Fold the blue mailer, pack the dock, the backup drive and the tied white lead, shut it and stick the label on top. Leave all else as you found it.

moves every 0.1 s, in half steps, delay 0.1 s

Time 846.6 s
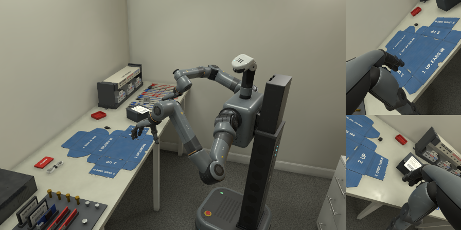C527 R499678628500600500416500555096t517487622i529606624m506607625r482607621e574633686 L474671528500600500584500446096t517513622i529394623m506393625r482393621e549683479

hold
R500498500 L500496500
R500490500e500490500 L500490500e500490500
R500480500e500480500 L500480500e500480500
R502470499e500470500 L500470500e502470499
R502462499e500462500 L503462501e500462500
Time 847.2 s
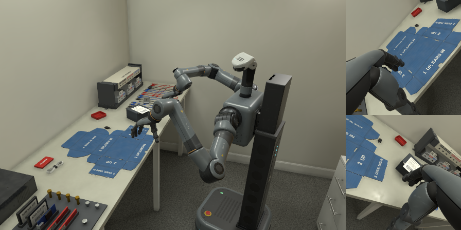C527 R499675628500600500416500555096t517487622i529606624m506607625r482607621e574631686 L474668528500600500584500446096t517513622i529394623m506393625r482393621e549681479

R500452500e500456500 L501454502e498456501
R501446502e502452499 L500446500e494452501
R501452502e500456500 L500452500e496454500
R500460500e500460500 L502458499e500460500
R500460500e500460500 L500460500e502460499
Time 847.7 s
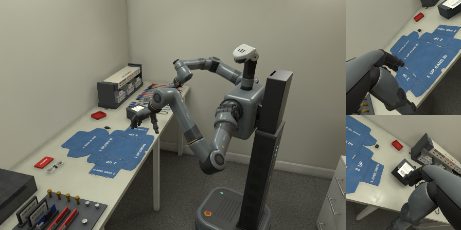C527 R499662628500600500416500555096t517487622i529606624m506607625r482607621e575619686 L474655529500600500584500446096t517513622i529394623m506393625r482393621e548669479

R500458500e500458500 L500460500e500460500
R500456500e500458500 L500458500e500458500
R500460500e500460500 L500460500e500460500
R500464500e500462500 L500462500e502462499
R500464500e500462500 L500464500e502462499
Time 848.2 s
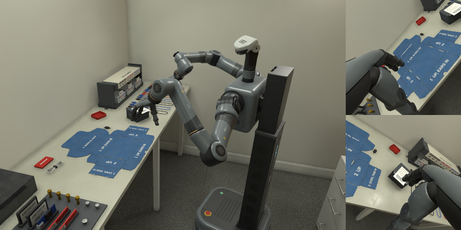C527 R499651628500600500416500555096t517487622i529606624m506607625r482607621e574608685 L474644529500600500584500446096t517513622i529394623m506393625r482393621e548658479

R500462500e500462500 L500462500e500462500
R501462502e500462500 L502462499e500464500
R501462502e500462500 L502462499e500464500
R500464500e500464500 L500464500e500464500
R500464500e500464500 L500464500e500464500
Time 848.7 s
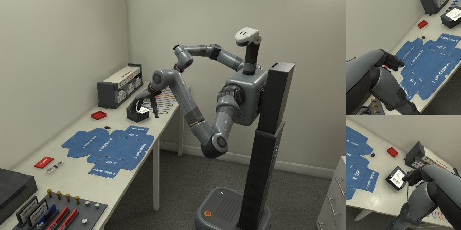C527 R499641628500600500416500555096t517487622i529606624m506607625r482607621e575598685 L474634528500600500584500446096t517513622i529394623m506393625r482393621e548648479

R500466500e500464500 L500464500e500464500
R502462499e500464500 L501462502e500462500
R502460499e500462500 L501462502e500462500
R500462500e500462500 L500462500e500462500
R500462500e500462500 L500462500e500462500
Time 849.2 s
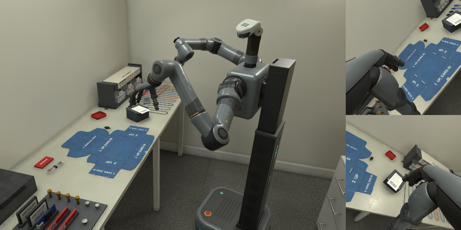C527 R499631628500600500416500555096t517487622i529606624m506607625r482607621e575588685 L474624529500600500584500446096t517513622i529394623m506393625r482393621e548638479

R500464500e500464500 L500464500e501464502
R500462500e500462500 L500462500e501462502
R501462502e500460500 L500462500e503460501
R501466502e501460502 L500466500e506462499
R500476500e500470500 L502476499e506472499
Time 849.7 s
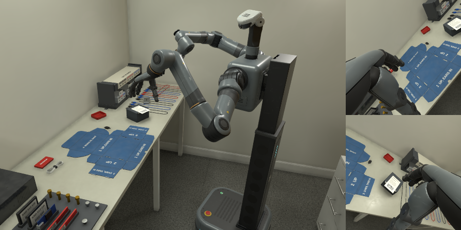C527 R499621628500600500416500555096t517487622i529606624m506607625r482607621e574578685 L474614528500600500584500446096t517513622i529394623m506393625r482393621e548627480

R502488499e500484500 L503486501e503484501
hold
L498498501
R498498501
hold
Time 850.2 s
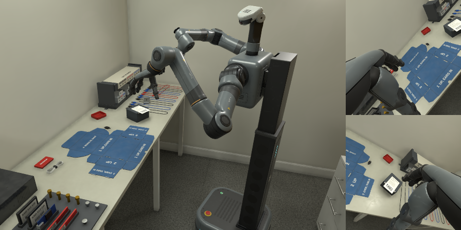C527 R499619628500600500416500555096t517487622i529606624m506607625r482607621e574573686 L474612528500600500584500446096t517513622i529394623m506393625r482393621e549624479

hold
B500500501
B500500505
B500500513
B500500522
L501498497 B500500529
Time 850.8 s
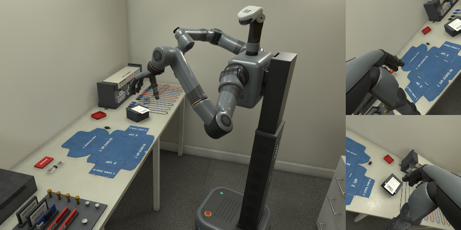C527 R498619627500600500416500554096t517487622i529606624m506607625r482607621e573573685 L475611527500600500585500448096t517513622i529394623m506393625r482393621e551624479

B500500536
R501500497 L501500497 B500500542
R501500497 L502500499 B500500549
B500500554
B500500559
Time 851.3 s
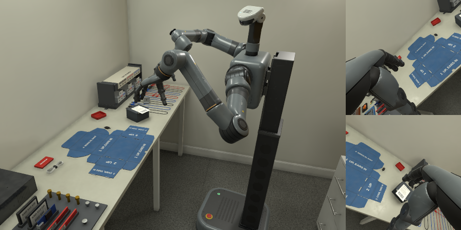C527 R493619609500600500409500541096t517487622i529606624m506607625r482607621e559573678 L484611507500600500592500460096t517513622i529394623m506393625r482393621e566624470

L501500497 B500500564
B500500570
B500500575
R502498499 L502498499 B500500578
B500500580
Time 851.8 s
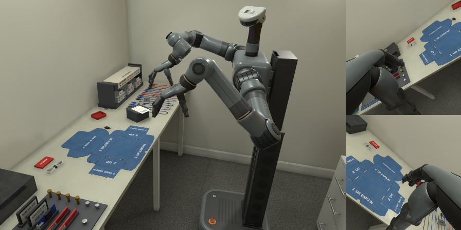C527 R490619578500600500402500518096t517487622i529606623m506607625r482607621e537573661 L506611477500600500599500484096t517513622i529394623m506393625r482393621e594624461

B500500582
L503500501 B500500584
R500500500 B500500586
B500500586
B500500586
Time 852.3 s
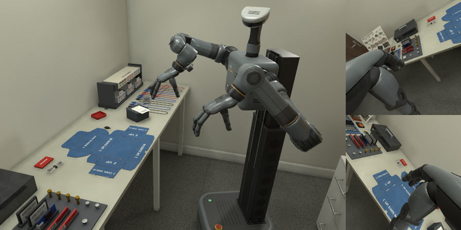C527 R497619540500600500401500487096t517487622i529606623m506607625r482607621e517573632 L543611448500600500599500514096t517513622i529394623m506393625r482393621e632624460

B500500584
B500500582
R501498502 B500500579
B500500576
B500500572
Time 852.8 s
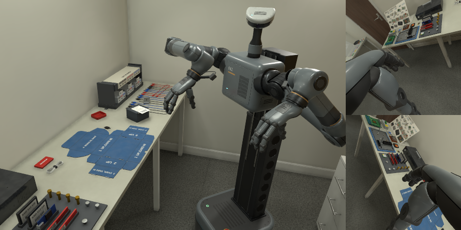C527 R515619505500600500410500457096t517487622i529606624m506607625r482607621e506573599 L588611432500600500590500544096t517513622i529394623m506393625r482393621e668624471

L498498501 B500500568
B500500563
B500500558
B500500551
R499500503 B500500545
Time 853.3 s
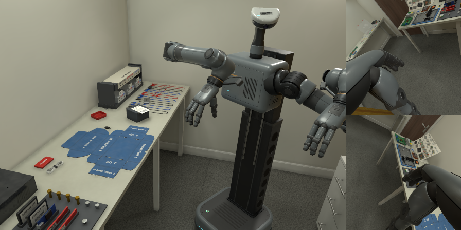C527 R537618482500600500423500436096t517487622i529606624m506607625r482607621e505573571 L626611430500600500576500565096t517513622i529394623m506393625r482393621e694624487

R496500502 L498500501 B500500538
R496500502 B500500532
B500500524
L496498502 B500500517
R496500502 L496498500 B500500510
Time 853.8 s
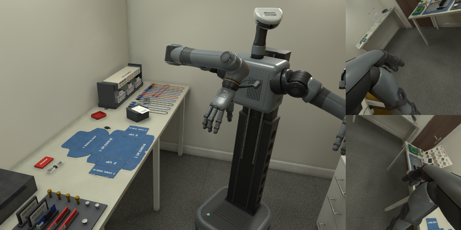C527 R552619473500600500433500426096t517487622i529606624m506607625r482607621e507573556 L646611432500600500566500575096t517513622i529394623m506393625r482393621e706624499

B502500503
L498500501 B509500500
B520500499
B533500499
B544500499
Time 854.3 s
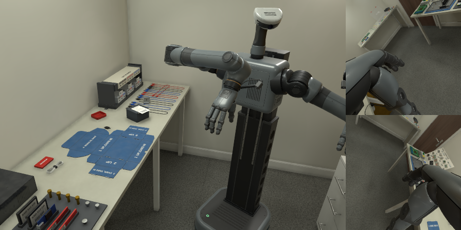C527 R551618470499600500434499425096t517487622i529606624m506607625r482607621e505573551 L647611431500600500565500576096t517513622i529394623m506393625r482393621e705624497

B552500500
B558500500
B564500500
B566500500
B565500500
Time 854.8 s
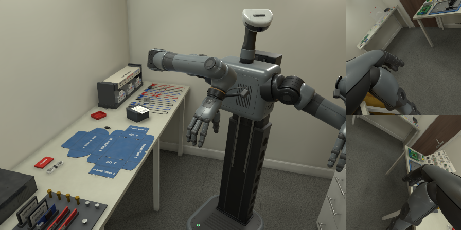C527 R532618447500600500434500425096t517487622i529606624m506607625r482607621e486573530 L627611408500600500565500576096t517513622i529394623m506393625r482393621e686624475

B562500500
B557500500
B549500500
B540500500
B530500500
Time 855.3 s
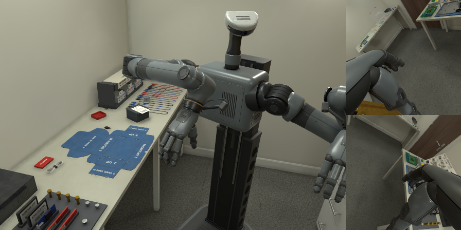C527 R510619422500600500434500425096t517487622i529606623m506607625r482607621e465573506 L605612383500600500565499576096t517513622i529394623m506393625r482393621e665624451

B518500500
B506500499
B500500495
B499500487
B500500478
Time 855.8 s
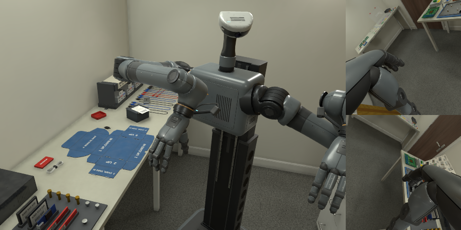C527 R504619416500600500434500425096t517487622i529606623m506607625r482607621e459573500 L599611377500600500566500576096t517513622i529394623m506393625r482393621e659624444

R495502498 L494500496 B500500470
B500500463
L496500500 B500500455
R500498504 B500500449
L500498504 B500500444
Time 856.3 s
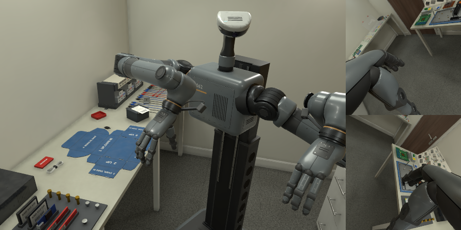C527 R492619425500600500425500434096t517487622i529606623m506607625r482607621e457573513 L581611374500600500574500567096t517513622i529394623m506393625r482393621e649623434

B500500438
B500500432
L497500499 B500500427
B500500424
L499498503 B500500421
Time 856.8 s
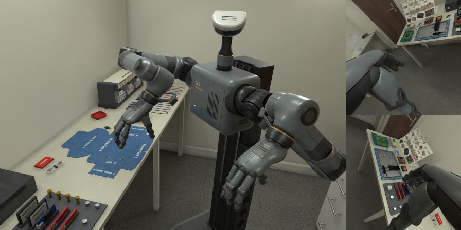C527 R470619446500600500412500453096t517487622i529606623m506607625r482607621e457573540 L545611376500600500588500548096t517513622i529394623m506393625r482393621e625623418

B500500418
R499500503 B500500416
B500500415
B500500415
B500500415
